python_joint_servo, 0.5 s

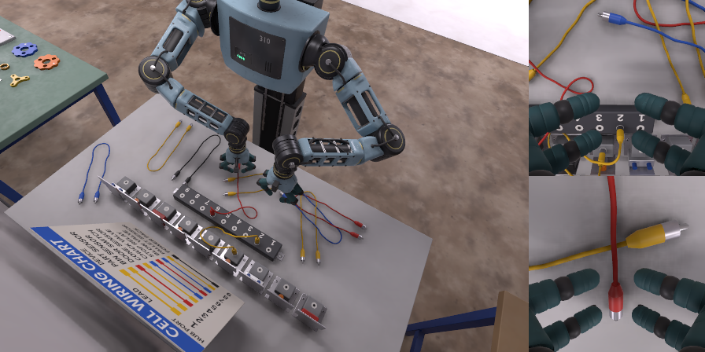R joints 70 5 -109 98 -114 73 -22, 303 56 12, 0 0 -100, 53 -85 0, 25, tips 19 -21 109, 19 21 109, -19 21 109, -19 -21 109. L joints 29 61 -33 123 68 -103 -44, 390 272 156, -1 0 -100, 1 100 0, 26, tips 19 21 109, 19 -21 109, -19 -21 109, -19 21 109. Torso joints 768. Base. Camera 807 419 930, -49 -24 -84, -52 85 6
right.servo_j([1.219, 0.084, -1.911, 1.704, -1.983, 1.277, -0.390])
right.gripper.move(0.025)
right.move_thumb(0.019, -0.021, 0.109)
right.move_index(0.019, 0.021, 0.109)
right.move_middle(-0.019, 0.021, 0.109)
right.move_ring(-0.019, -0.021, 0.109)
left.servo_j([0.510, 1.064, -0.583, 2.152, 1.194, -1.798, -0.770])
left.gripper.move(0.026)
left.move_thumb(0.019, 0.021, 0.109)
left.move_index(0.019, -0.021, 0.109)
left.move_middle(-0.019, -0.021, 0.109)
left.move_ring(-0.019, 0.021, 0.109)
torso.move(0.768)
base.move(0.000, 0.000, 0.000)

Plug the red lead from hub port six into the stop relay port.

right.servo_j([1.186, 0.068, -1.936, 1.648, -2.011, 1.239, -0.404])
right.gripper.move(0.014)
right.move_thumb(0.019, -0.016, 0.109)
right.move_index(0.019, 0.016, 0.109)
right.move_middle(-0.019, 0.016, 0.109)
right.move_ring(-0.019, -0.016, 0.109)
left.move_thumb(0.019, 0.021, 0.108)
